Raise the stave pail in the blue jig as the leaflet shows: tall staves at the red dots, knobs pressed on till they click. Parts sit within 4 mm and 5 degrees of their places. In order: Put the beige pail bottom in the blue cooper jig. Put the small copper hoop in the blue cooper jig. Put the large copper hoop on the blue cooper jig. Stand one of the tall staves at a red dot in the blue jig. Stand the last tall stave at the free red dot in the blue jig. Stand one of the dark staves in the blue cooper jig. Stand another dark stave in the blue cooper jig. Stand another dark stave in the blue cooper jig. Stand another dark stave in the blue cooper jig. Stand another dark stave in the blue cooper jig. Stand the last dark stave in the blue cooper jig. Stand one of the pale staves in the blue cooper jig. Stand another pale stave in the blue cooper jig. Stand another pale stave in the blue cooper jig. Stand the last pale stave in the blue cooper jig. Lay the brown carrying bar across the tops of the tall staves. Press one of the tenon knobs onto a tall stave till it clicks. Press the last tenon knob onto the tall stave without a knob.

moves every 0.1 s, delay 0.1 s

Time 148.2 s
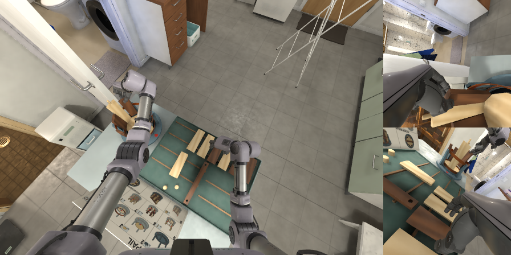C568 R539693293500600500413500550065t515507624i524587625m505587625r489540566l473538559e548648205 L408658356457583465553491415010t515465624i522441626m505441625r488457556l472460551e449619272 E500569

Lt501487496i499508497
R500501500t500502500i500499500m500498500 L499500500
R499503500t500505500i500495500m500495500 L497502498501501500500
R499505499 L495504497502502500500
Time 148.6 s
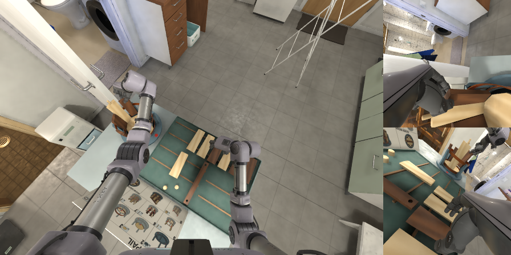C568 R539693293500600500413500550063t515508624i524586625m505586625r489540566l473538559e548648205 L408658356457583465552491415010t515466624i521441625m505441625r488457556l472460551e449620272 E500569

R498506498i500499500m500499500 L496507498502502499500
R499506499t501512499i500495500m500495499r500500498l500500499 L498508500
R499509500t500501500i500499500m500499500r500500501l500499500 L498507503
R500513500r500500501 L497506505
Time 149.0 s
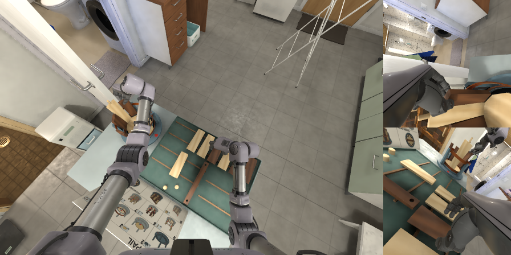C568 R539695293500600500413500550049t515516624i524581626m505580625r489540565l473538559e548648205 L407661356457584467551493414010t515466624i521441625m505441625r488457556l472460551e448621270 E500569

R500515499r500500501l500500501 L498505503
R500513500 L500507499t502486495
R500511500 L501509497
R500509500 L501511497499500500500
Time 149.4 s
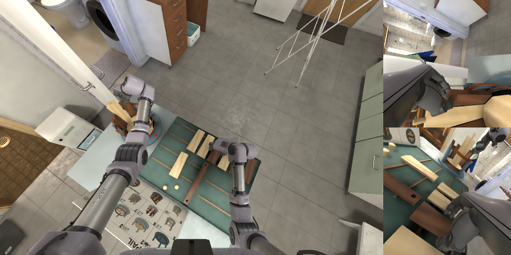C568 R539701293500600500413500550054t515513624i524581625m505581625r489540566l473538560e549648205 L406664356457584467551493414010t514466624i521441625m505441625r488457556l472460551e447621271 E500569

R500507500 L500513499
R500504500 L499513500499500499500
L498508500499500499500
Rm500501500 Lt502485495i499509497m500507497
